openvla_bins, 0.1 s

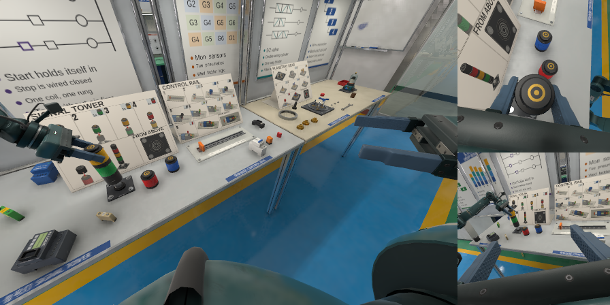R 239 -31 265, -86 -21 47, 50 -53 69, 110. L -415 3 486, 53 33 78, 60 51 -62, 49. Base. Camera 489, 0 -77 -64

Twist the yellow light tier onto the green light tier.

128 128 128 128 128 128 255 128 128 128 128 131 130 90 128 128 128
